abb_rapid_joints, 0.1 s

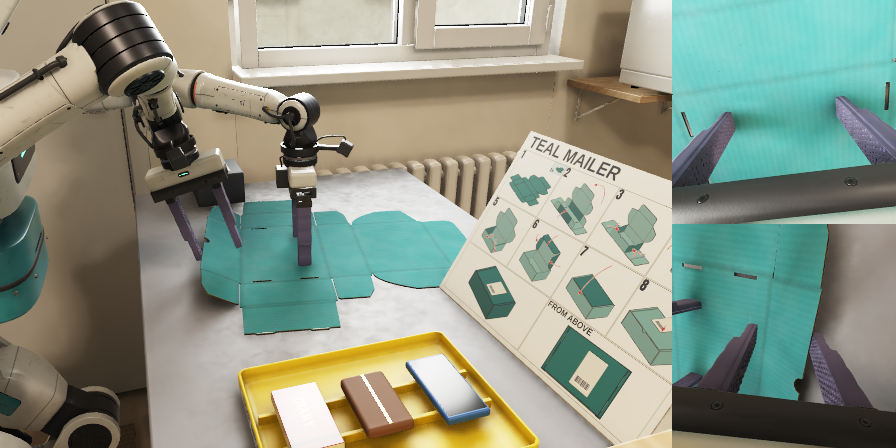R joints 122 11 -116 110 -82 66 13, 425 -26 50, 28 -5 -96, -94 18 -28, 62. L joints 99 -7 -114 36 -64 83 29, 590 5 15, 0 0 -100, -19 -98 0, 119. Torso joints 221. Base. Camera 317 -999 500, 30 87 -39, 95 -32 0
T_ROB_R: MoveAbsJ [122.1,11.3,-116.0,110.1,-81.7,66.5,13.3], vmax, fine, tool0;
T_ROB_R: g_MoveTo 61.9;
T_ROB_L: MoveAbsJ [98.6,-7.4,-114.4,36.2,-64.0,82.7,29.3], vmax, fine, tool0;
T_ROB_L: g_MoveTo 118.8;
Set_torso [220.6];
Set_base [0.0,0.0,0.0];

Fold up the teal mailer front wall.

T_ROB_R: MoveAbsJ [120.7,12.4,-115.5,104.8,-79.2,68.1,6.5], vmax, fine, tool0;
T_ROB_R: g_MoveTo 60.2;
T_ROB_L: MoveAbsJ [96.8,-8.4,-114.8,34.3,-63.9,82.9,28.4], vmax, fine, tool0;
T_ROB_L: g_MoveTo 119.0;
Set_torso [219.7];
Set_base [0.1,0.0,0.0];
